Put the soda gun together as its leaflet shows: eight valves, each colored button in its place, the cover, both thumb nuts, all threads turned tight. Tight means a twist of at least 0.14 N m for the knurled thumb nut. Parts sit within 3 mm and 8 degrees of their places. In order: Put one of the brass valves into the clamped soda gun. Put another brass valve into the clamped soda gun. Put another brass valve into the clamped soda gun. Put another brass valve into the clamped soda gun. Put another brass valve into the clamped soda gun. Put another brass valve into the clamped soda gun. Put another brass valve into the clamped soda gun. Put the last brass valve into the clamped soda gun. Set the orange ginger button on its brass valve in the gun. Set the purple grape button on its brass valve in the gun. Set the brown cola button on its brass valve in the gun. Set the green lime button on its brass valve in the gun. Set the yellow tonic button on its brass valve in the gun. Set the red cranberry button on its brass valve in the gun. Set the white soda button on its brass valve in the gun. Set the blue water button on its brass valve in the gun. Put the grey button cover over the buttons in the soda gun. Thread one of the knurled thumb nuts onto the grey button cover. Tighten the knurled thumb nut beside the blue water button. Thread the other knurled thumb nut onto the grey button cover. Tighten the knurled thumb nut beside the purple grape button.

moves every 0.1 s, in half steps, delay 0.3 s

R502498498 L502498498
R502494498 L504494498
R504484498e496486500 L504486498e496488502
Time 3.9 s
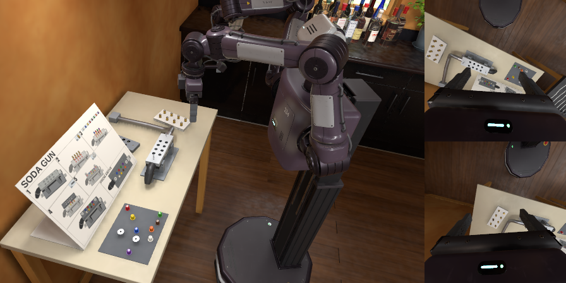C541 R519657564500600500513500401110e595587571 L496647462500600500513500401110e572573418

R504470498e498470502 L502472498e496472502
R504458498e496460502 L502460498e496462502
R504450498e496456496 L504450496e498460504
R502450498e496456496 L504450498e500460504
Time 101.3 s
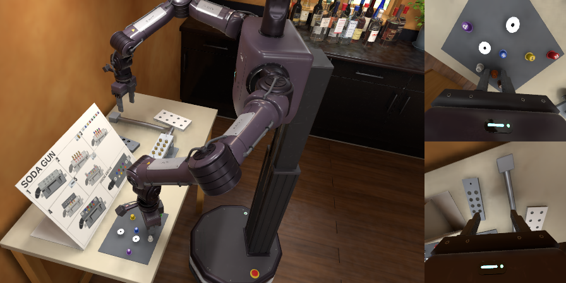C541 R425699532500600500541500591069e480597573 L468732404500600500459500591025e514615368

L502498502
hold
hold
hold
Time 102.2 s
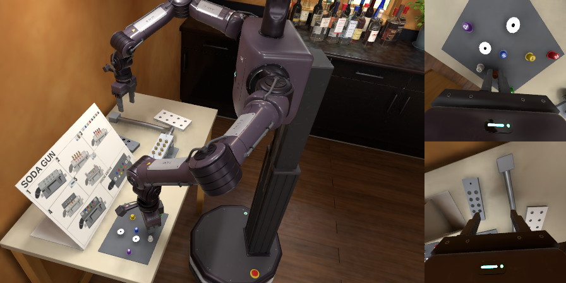C541 R425698532500600500541500591069e480597573 L468732404500600500459500591012e514615368

L503408512500498500500
L502406524500496500500
L503418536498496498500
R502500502 L505444552
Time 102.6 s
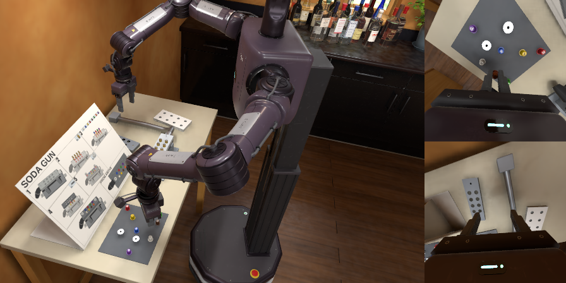C541 R425698532500600500541500591069e480597573 L468720405499600501458499591012e518612366

L504470568500498498500
L504486586500496500500e443492535
L507496598500496500500e432494546
L505498604500496500500e427500557
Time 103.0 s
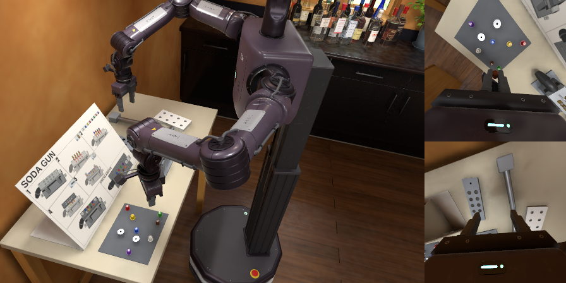C541 R425698532500600500541500591069e480597573 L468704416500600500456500590012e516607367

L505498606e427504565
L507498606500498500500
L507498606502496500500
L505498604502496500500
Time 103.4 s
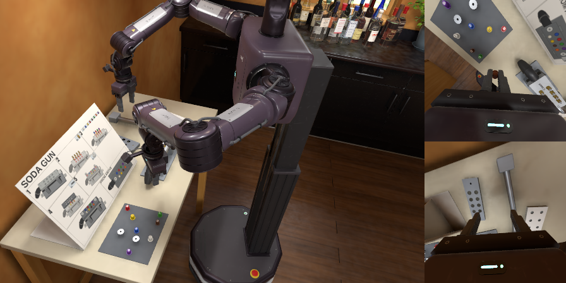C541 R425699533500600500541500591069e480597573 L469704438500600499453501588012e500606378

L507500604500496500500e444494589
L507500604500496502500e449482601
L505498604
L505498604500498500500
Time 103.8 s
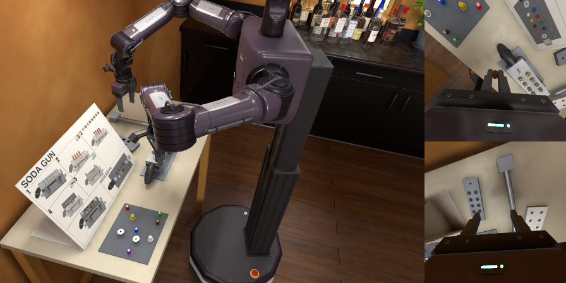C541 R425698533500600500541500591069e480597573 L470704461500600500451500587012e487607396

L507498600500496500500
L506500588502496500500e483488586
L506504570e493484577
L504508544
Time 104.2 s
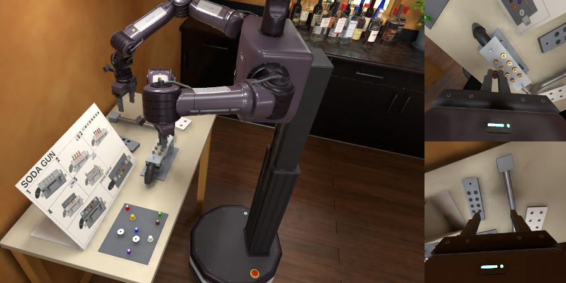C541 R425699533500600500541500591069e480597573 L470704485500600499448501586012e479608418

L504514520
L501508506
L502504498500498502500
hold
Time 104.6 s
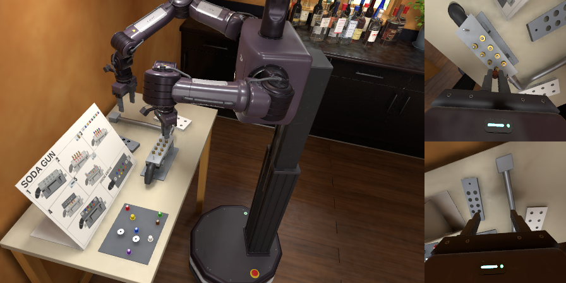C541 R425698533500600500541500591069e480598573 L471706496500600500448500585012e478607429

L504498498500500500500
hold
hold
hold
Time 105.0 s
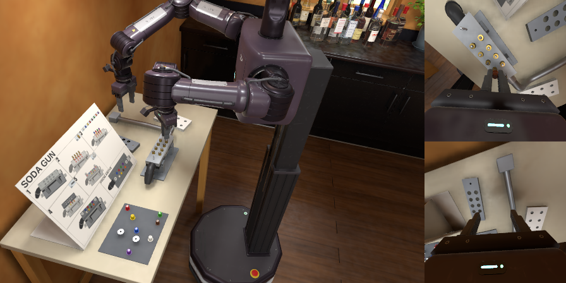C541 R425699533500600500541500591069e480598573 L471706496500600500447500585012e478607429

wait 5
L504498496
hold
hold
L502500498
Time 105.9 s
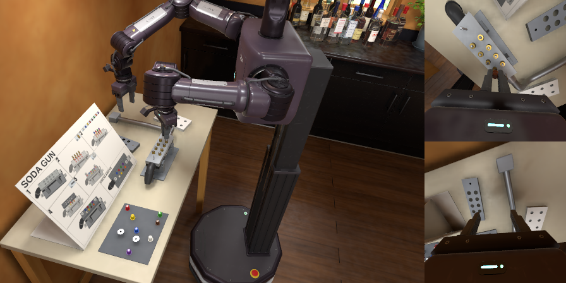C541 R425699533500600500541500591069e480598573 L471706496500600500447500585012e478607429

hold
hold
L502504498
L502508498
L502510498
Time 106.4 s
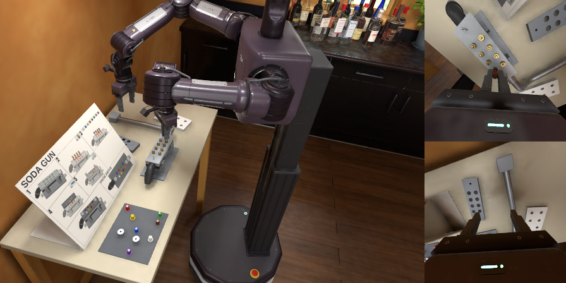C541 R425699533500600500541500591069e480598573 L471706496500600500447500585012e478607429

L502512498
L502512498
L502508498
hold
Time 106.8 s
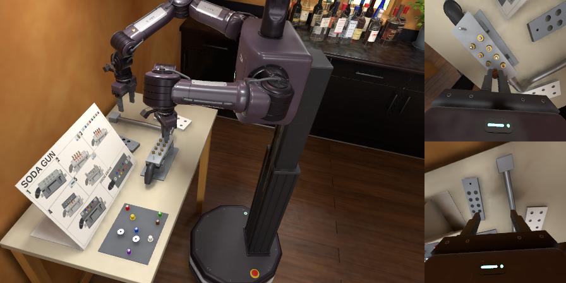C541 R425699533500600500541500591069e480598573 L471709496500600500447500585012e478608429

hold
L502500498500500500510
L502500498500500500508
hold
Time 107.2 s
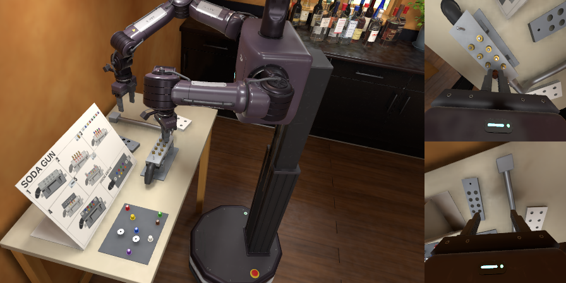C541 R425699533500600500541500591069e480598573 L471710496500600500447500585012e478609430

hold
hold
hold
hold
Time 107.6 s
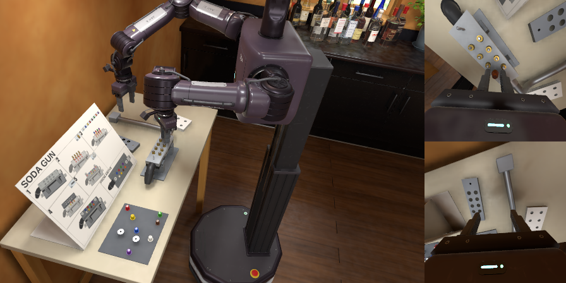C541 R425699533500600500541500591069e480598573 L471710496500600500447500585022e478609430

hold
L504482498
L501468492500500500505
L497474470
L495486446
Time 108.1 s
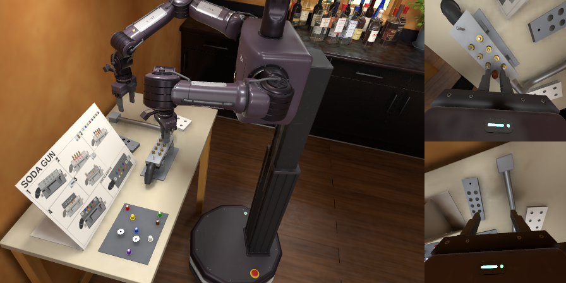C541 R425699533500600500541500591069e480598573 L471710496500600500447500585020e478609430

L491494418
L485496401
L487498393e524484412
L487500395e529484417
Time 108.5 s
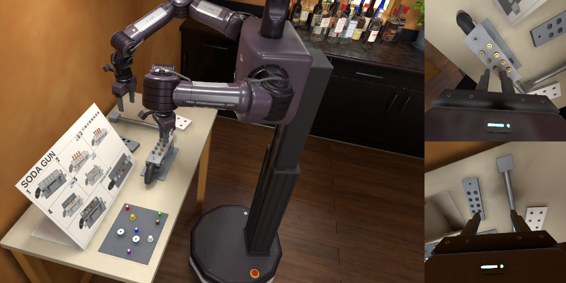C541 R425699533500600500541500591069e480598573 L470705488500600500447500585025e479606423

L487498397e533490421
L487498397e539494420
L487500395e542492430
L485500395
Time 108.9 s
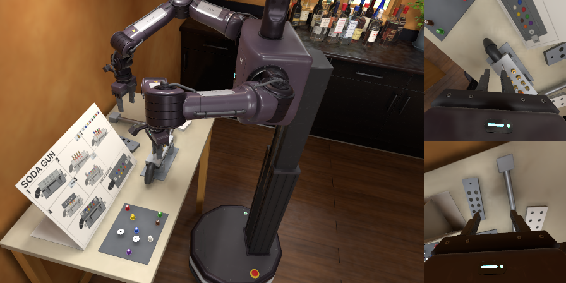C541 R425698533500600500541500591069e480598573 L465705461500600500447500585025e486602399

L485498397
L487500397
L487500395
L485498395
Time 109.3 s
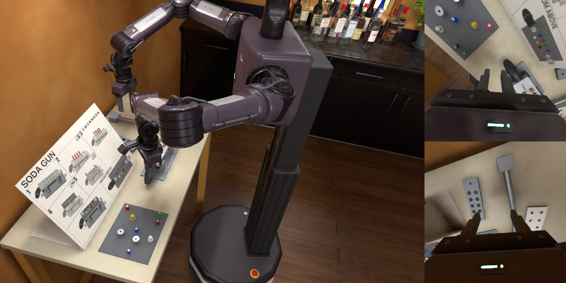C541 R425699533500600500541500591069e480598573 L462705438500600500447500585025e497601383

L487498397
L487498399
L485498397
L485500399
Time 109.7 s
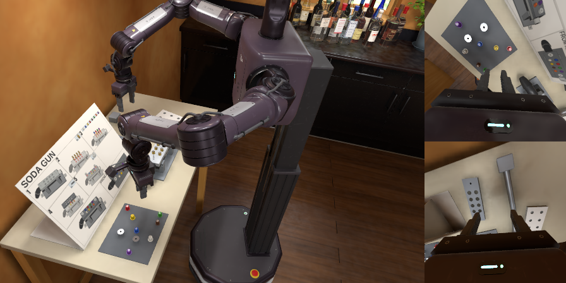C541 R425698532500600500541500591069e480598573 L459705417500600500447500585025e506601374

L488506407
L489516419e511520491
L493538438e498530498
L496562458
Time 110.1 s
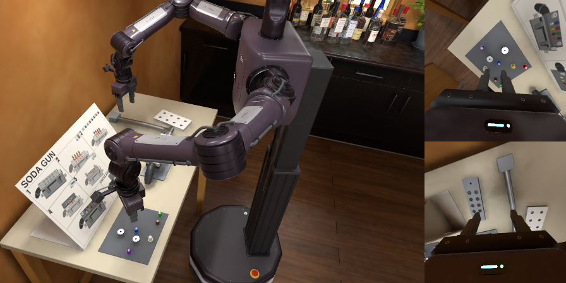C541 R425698532500600500541500591069e480598573 L455706395500600500447500585025e515602367

L498574480
L500572496
L502554502
L502532502
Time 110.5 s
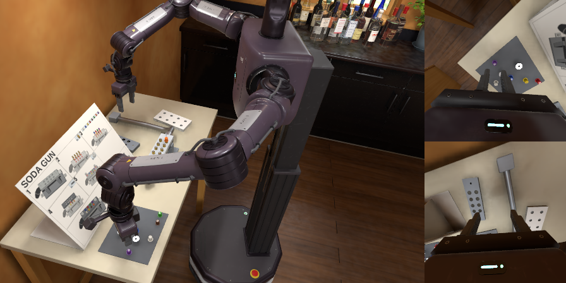C541 R425698532500600500541500591069e480598573 L453719382500600500447500585025e515610367

L502514502
hold
hold
hold
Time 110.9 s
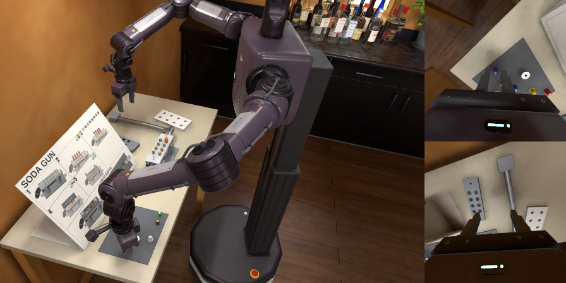C541 R425699532500600500541500591069e480598573 L453728381500600500447500585025e513613369

hold
hold
hold
L502496504
L503496506
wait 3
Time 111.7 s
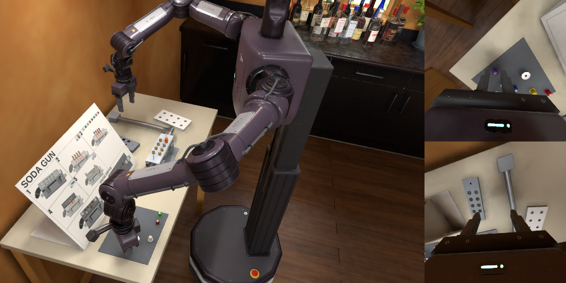C541 R425698532500600500541500591069e480598573 L453727382500600500447500585025e513613369

L502508502
L504518502
L504520502
L502518502
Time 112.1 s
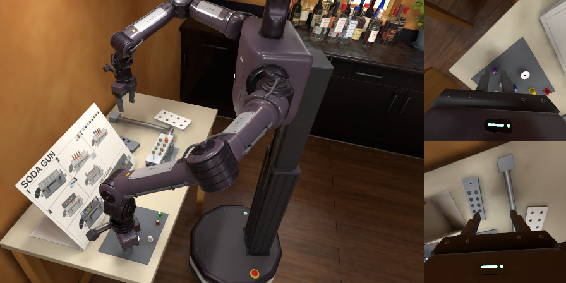C541 R425698532500600500541500591069e480598573 L453728382500600500447500585025e512614369

hold
hold
L504498502500500500475
hold
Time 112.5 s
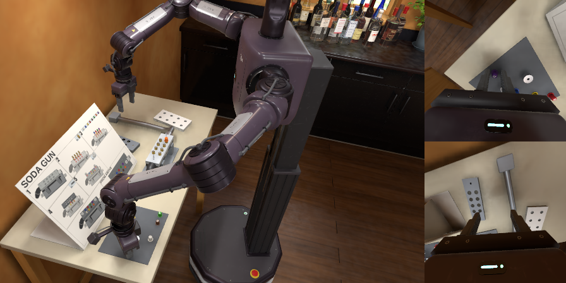C541 R425698532500600500541500591069e480598573 L453732382500600500447500585025e511615370

hold
hold
hold
hold
hold
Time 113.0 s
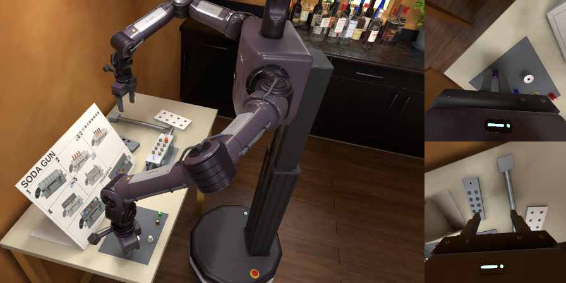C541 R425698532500600500541500591069e480598573 L453732382500600500447500585012e511616370

hold
L502476502
L502450502
L503424506
L503406512
L504404524e513464493
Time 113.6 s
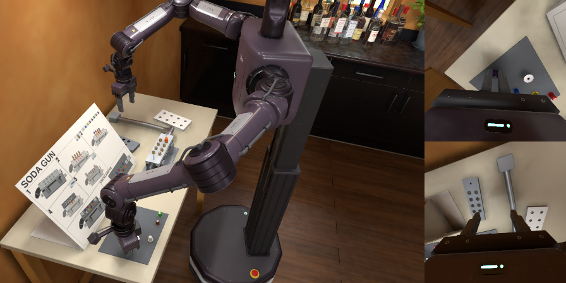C541 R425699532500600500541500591069e480598573 L453729382500600500447500585012e513613368

L507418538e500468502
L507444556
L508470570
L512488587
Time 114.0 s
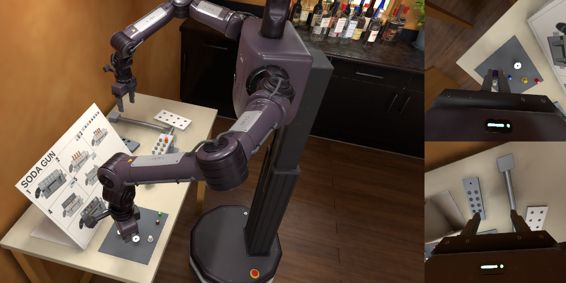C541 R425698532500600500541500591069e480598573 L454712385499600500447500585012e517608366

L511494601
L513498605
L513498605e449496537
L513498605e446498543
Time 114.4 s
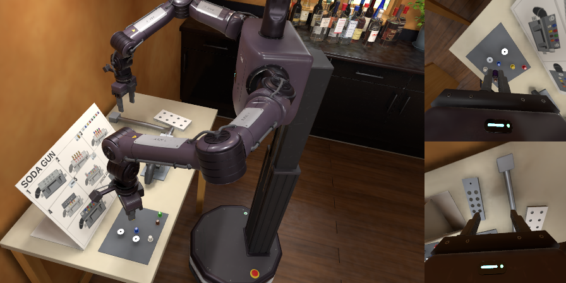C541 R425698532500600500541500591069e480598573 L455704399500600500447500585012e515605367

L513498605e446500547
L513500605e443504557
L511498603e445504559
L513498603e446506567
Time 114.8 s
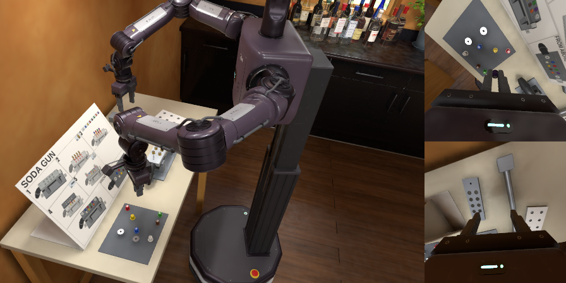C541 R425698532500600500541500591069e480597573 L457704423500600500447500585012e505604374

L513498605
L513498603
L513498603
L513500603e460496592
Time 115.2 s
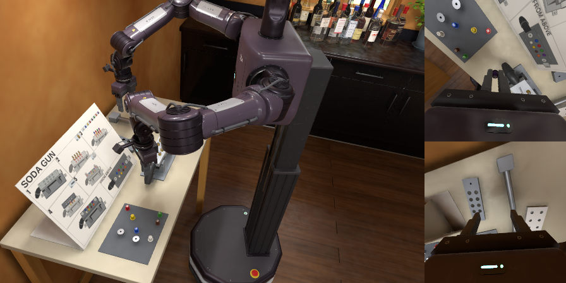C541 R425698533500600500541500591069e480598573 L460704446500600500447500585012e493605387

L511498603e466484593
L513498601e474492593
L513500599
L512500587
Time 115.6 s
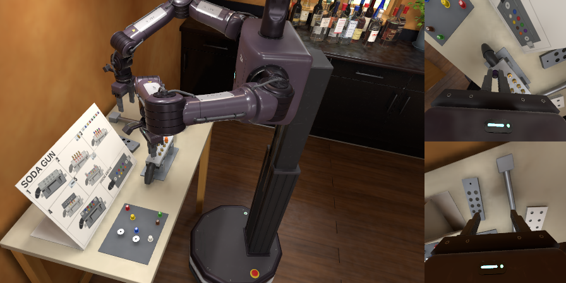C541 R425699533500600500541500591069e480598573 L462704469500600500447501585012e483606405

L510502569
L508510541
L506514520
L503510506
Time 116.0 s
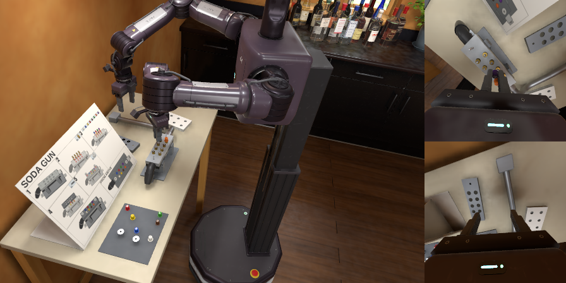C541 R425699533500600500541500591069e480598573 L464704491500600499447501585012e478606425

hold
hold
hold
hold
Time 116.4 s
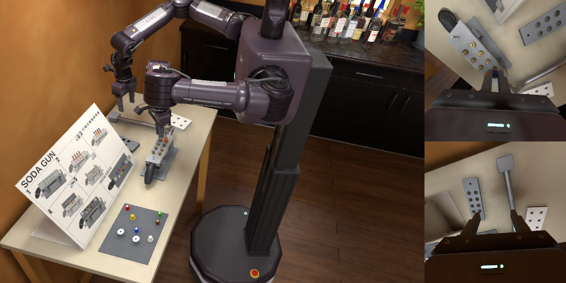C541 R425699533500600500541500591069e480598573 L465707498500600500447500585012e478609431

hold
hold
L501500494
L503500492
hold
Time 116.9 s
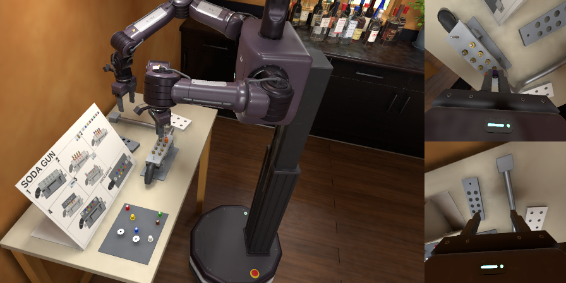C541 R425699533500600500541500591069e480598573 L465707498500600500447500585012e478609431

hold
L502498500
hold
L502504500
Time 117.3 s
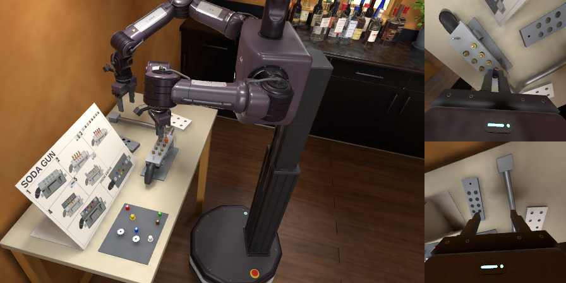C541 R425699533500600500541500591069e480598573 L465707497500600500447500585012e478609431

L504512500
L504516500
L502514498
L502508498
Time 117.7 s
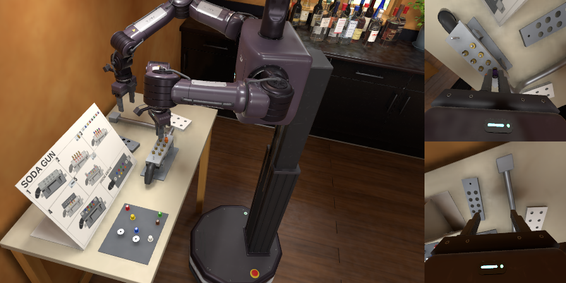C541 R425699533500600500541500591069e480598573 L465708497500600500447500585012e478609431

hold
hold
L504498498500500500510
L504498498500500500508
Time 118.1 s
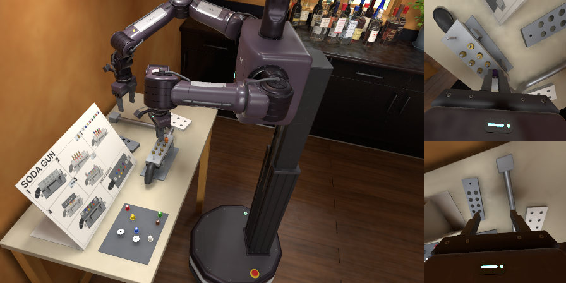C541 R425699533500600500541500591069e480598573 L465710498500600500447500585012e478611432

hold
hold
hold
hold
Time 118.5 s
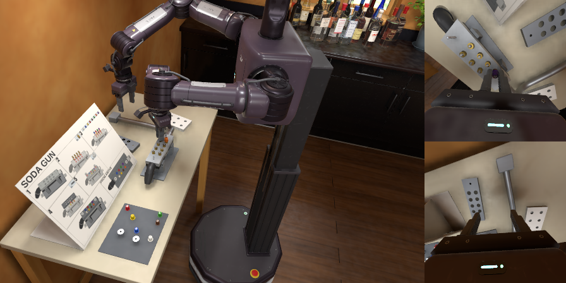C541 R425699533500600500541500591069e480598573 L465710498500600500447500585020e478611432

L502484498
L501470492500500502505
L504472474
L508484451500500500500e502482460
L509492425
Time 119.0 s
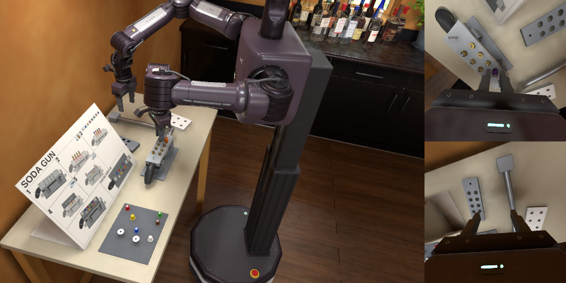C541 R425699533500600500541500591069e480598573 L465707497500600500447500585020e478609431

L510498405
L511500395
L511498395
L511498397
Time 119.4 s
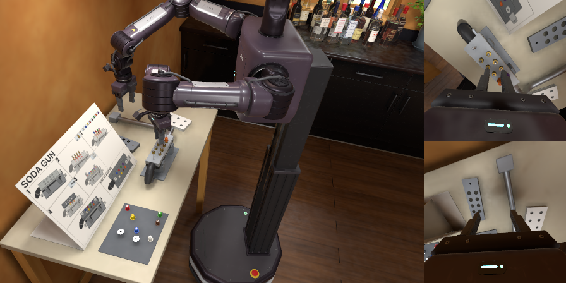C541 R425699533500600500541500591069e480597573 L466705482500600500447500585025e480606416

L511498397e541490414
L511500397e545486422
L511500397
L511500397
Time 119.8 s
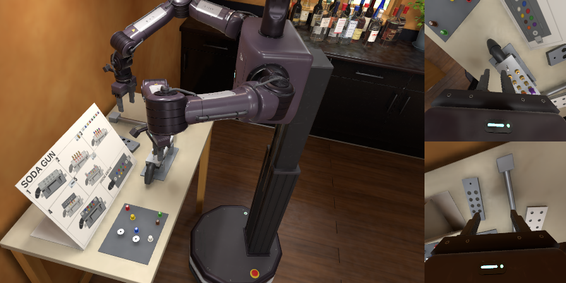C541 R425699533500600500541500591069e480597573 L468705462500600500447500585025e485604400

L509498399
L511498399
L511500401e565498446
L510510411
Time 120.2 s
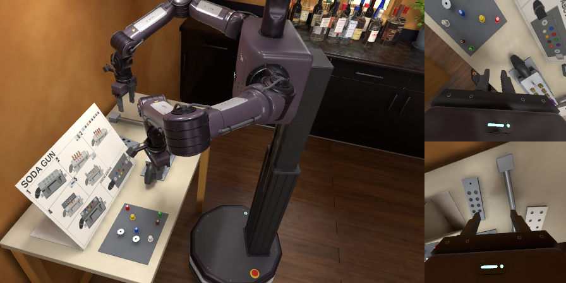C541 R425698533500600500541500591069e480597573 L470705436500600500447500585025e502602377

L508520427
L507544445e528532479
L505562463
L502572482
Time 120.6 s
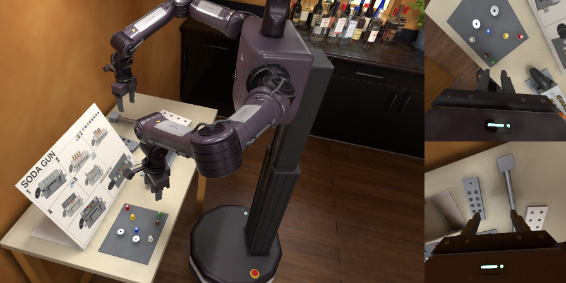C541 R425698532500600500541500591069e480597573 L472707418500600500447500585025e513602368

L501570494e483538512
L502552500e485536511
L502532502
L502514502
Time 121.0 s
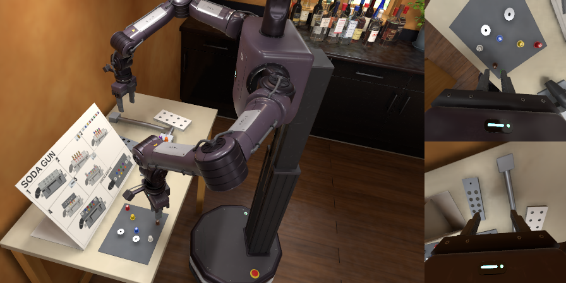C541 R425699532500600500541500591069e480597573 L472721410500600500447500585025e516609366

hold
hold
hold
hold
